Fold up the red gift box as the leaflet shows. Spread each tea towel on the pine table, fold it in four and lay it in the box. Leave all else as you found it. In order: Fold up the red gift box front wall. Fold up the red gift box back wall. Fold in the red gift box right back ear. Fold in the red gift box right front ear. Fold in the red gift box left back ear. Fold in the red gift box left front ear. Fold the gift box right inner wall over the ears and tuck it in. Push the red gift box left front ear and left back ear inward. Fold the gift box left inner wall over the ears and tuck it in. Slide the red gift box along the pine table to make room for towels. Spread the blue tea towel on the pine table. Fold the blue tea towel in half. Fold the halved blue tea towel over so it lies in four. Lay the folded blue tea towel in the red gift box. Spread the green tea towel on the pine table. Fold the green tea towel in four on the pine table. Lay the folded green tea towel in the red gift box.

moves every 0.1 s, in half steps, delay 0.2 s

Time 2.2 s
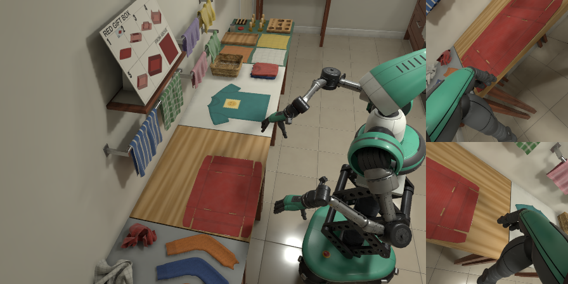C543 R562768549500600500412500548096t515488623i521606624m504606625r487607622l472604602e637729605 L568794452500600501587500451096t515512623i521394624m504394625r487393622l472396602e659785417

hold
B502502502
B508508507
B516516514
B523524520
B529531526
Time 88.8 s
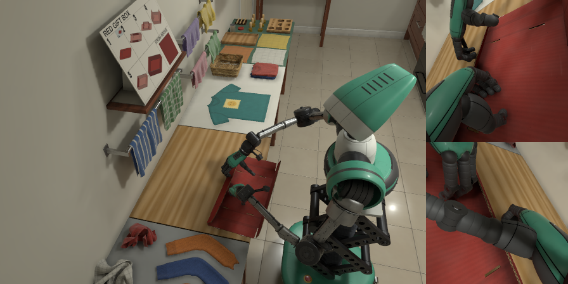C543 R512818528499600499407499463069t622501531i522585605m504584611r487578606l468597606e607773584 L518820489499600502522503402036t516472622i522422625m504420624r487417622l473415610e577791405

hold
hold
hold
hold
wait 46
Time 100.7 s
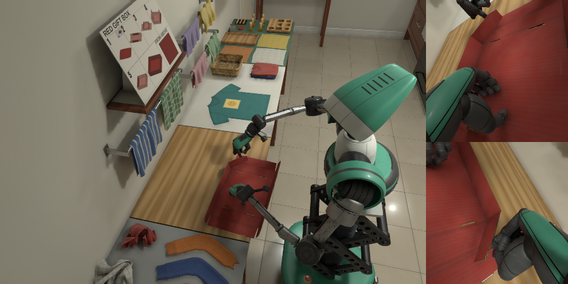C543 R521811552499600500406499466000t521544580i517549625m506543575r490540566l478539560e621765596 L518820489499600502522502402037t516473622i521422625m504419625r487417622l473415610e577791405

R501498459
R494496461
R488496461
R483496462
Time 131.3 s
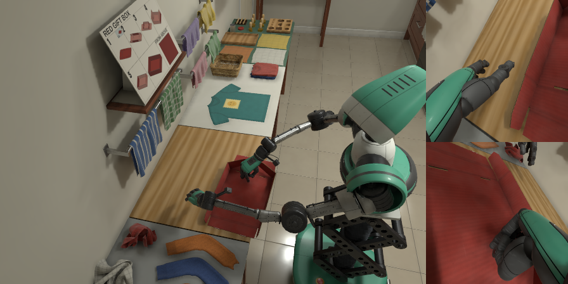C543 R528820519492600496410491458000t521544580i517547624m506543575r490540566l478539560e624775578 L471804469498600504549505413030t564403578i526361602m504354609r483362605l462384592e562761423

Lt497515511i491536524m499542518r500521513l500508507
Lt487528513i491571528m500589504r504573514l504538515
Lt474540507i495578516m502596467r507597480l513572499
Lt468542495i499553503m503561454r506574453l516570467
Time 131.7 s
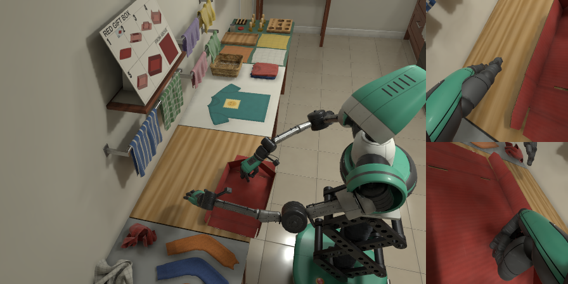C543 R528820519492600496410491458000t521544580i517547624m506543575r490540566l478539560e624775578 L471804469498600504549505413002t556412587i518393624m503396625r484386617l462392598e562761423

Lt476531494i500524497r504531452l507543459
Lt486515495i500511497m501503490l505511470
Lt494505497m500501494r500500492l503500490
L496502502t497503498i500505499m500500495l501499496
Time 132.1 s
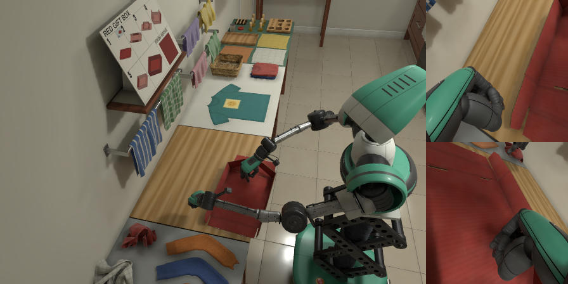C543 R528820519492600496410491458000t521544580i517547624m506543575r490540566l478539560e624775578 L471804469498600504549505413000t524453583i517447626m506457580r490460569l477462564e562761423

L490506502502498501500t498503498
L486510504
L489520504502498501500
L492526504
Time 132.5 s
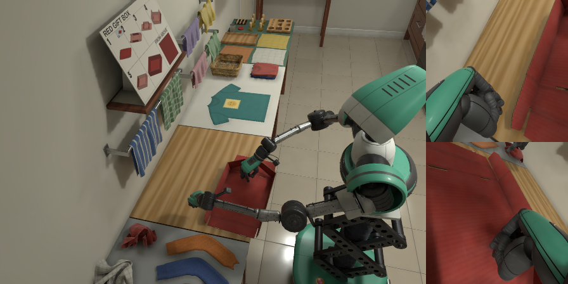C543 R528820519492600496410491458000t521544580i517547624m506543575r490540566l478539560e624775578 L470805469497600505550506413000t521456580i517453624m506457575r490460566l477461560e561759424

L496536499502500501500
L500538500
L507532498
L511516496
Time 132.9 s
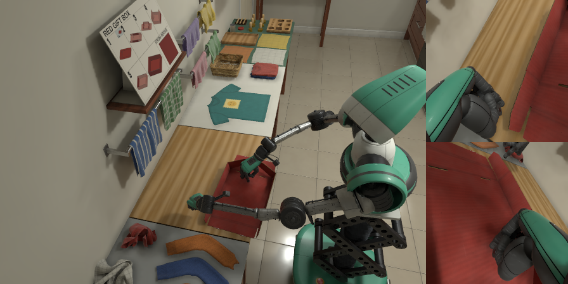C543 R528820519492600496410491458000t521544580i517547624m506543575r490540566l478539560e624775578 L469811469497600506550507414000t521456580i517453624m506457575r490460566l478461560e561759426

L520504488
L530496486
L536494486
Ri498509502 L535492490500500500500
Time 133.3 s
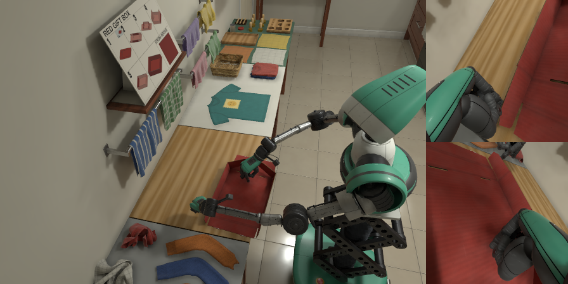C543 R528820519492600496410491458000t521544580i517547624m506543575r490540566l478539560e624775578 L474813468496600506550507414000t521456580i517453624m506457575r490460566l478461560e565767420

L532492493
Ri498509502 L534492497
L534492500
Ri498512503 L533494504
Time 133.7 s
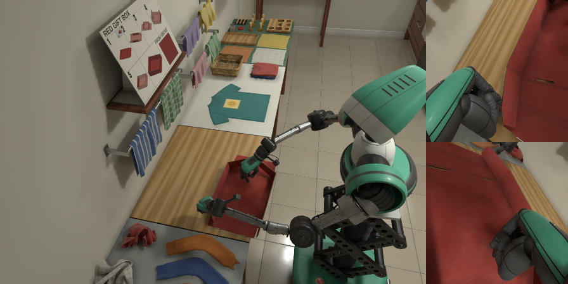C543 R527820519492600496410491458000t521544580i517548624m506543575r490540566l478539560e624775578 L481811466496600506550507414000t521456580i517453624m506457575r490460566l478461560e570774413

Ri498511503 L532494509i500498501
Ri499504502 L531494513
Ri499502501 L531494516
Ri500500501 L529496519
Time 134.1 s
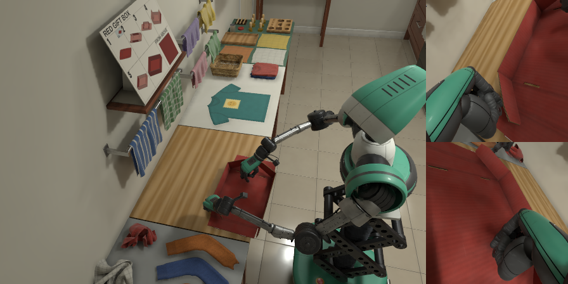C543 R528820519492600496410491458000t521544580i517548624m506543575r490540566l478539560e624775578 L488809468496600506550507414000t521456580i517452625m506457575r490460566l478461560e575778409

Ri499504501 L526496522
Ri500499500 L525496526
Ri500501500 L524496528
Ri500502501 L520498530
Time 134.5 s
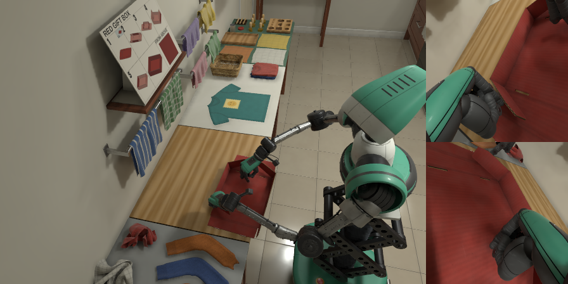C543 R527820519492600496410491458000t521544580i518546623m506543575r490540566l478539560e624775578 L494808473496600506550507413000t521456580i517451625m506457575r490460566l478461560e577781408

Ri499500500 L515498531i499501500
Ri500499500 L513500534
Ri500498499 L512500536
Ri500497499 L509500536
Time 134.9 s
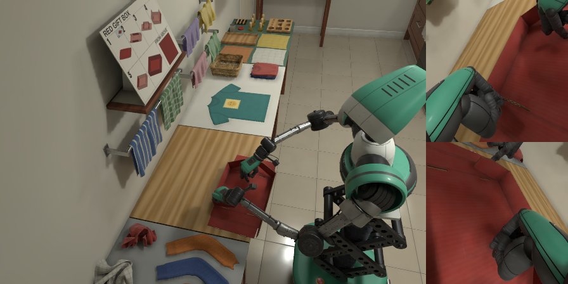C543 R527820519492600496410491458000t521544580i518546623m506543575r490540566l478539560e624775578 L498808479496600506550507413000t521456580i517452624m506457575r490460566l478461560e578782411

Ri501496498 L504502532
L502502528
Ri501495498 L500502521
L500502516i499498501
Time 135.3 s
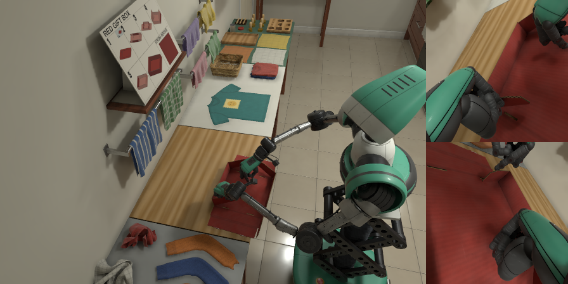C543 R527820519492600496410491458000t521544580i518543622m506543575r490540566l478539560e624775578 L499808486496600506550507413000t521456580i517454624m506457575r490460566l478461560e577782414

Ri500496498 L499502510i499497501
Ri501495498
hold
hold
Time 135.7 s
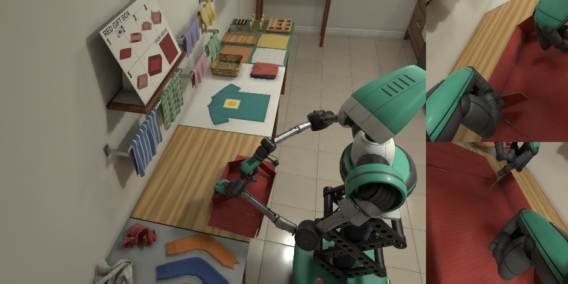C543 R527820519492600496410491458000t521544580i519540621m506543575r490540566l478539560e624775578 L499809488496600506550507413000t521456580i517452625m506457575r490460566l478461560e577782416

hold
Ri500498499
Ri500497498 L503498500
hold
Ri500498499
Ri500500501 Li499500500
